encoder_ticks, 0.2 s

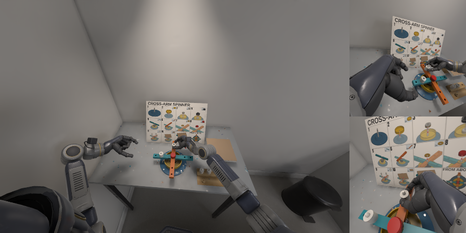R joints 18 32 -59 71 47 -34 38, 555 86 85, -6 75 -66, 100 7 -1, 10, tips 19 30 124, 17 64 125, 7 45 63, -10 43 56, -22 42 51. L joints 78 16 -36 100 71 -93 1, 425 283 193, 8 -80 -59, -100 -10 0, 41, tips 15 -8 125, 15 -85 126, 6 -43 74, -10 -41 66, -21 -39 60. Torso joints 659. Base. Camera 117 15 709, 75 12 -65, 16 -99 0
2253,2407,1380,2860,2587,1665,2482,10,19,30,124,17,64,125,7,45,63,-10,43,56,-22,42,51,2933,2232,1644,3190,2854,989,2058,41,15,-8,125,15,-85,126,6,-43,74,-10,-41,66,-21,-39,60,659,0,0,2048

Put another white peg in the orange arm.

2251,2409,1381,2860,2587,1662,2484,11,21,28,124,18,66,125,7,45,63,-10,42,56,-22,42,51,2933,2231,1644,3190,2854,989,2058,41,15,-9,125,15,-85,126,6,-43,74,-10,-40,66,-21,-39,60,659,0,0,2048
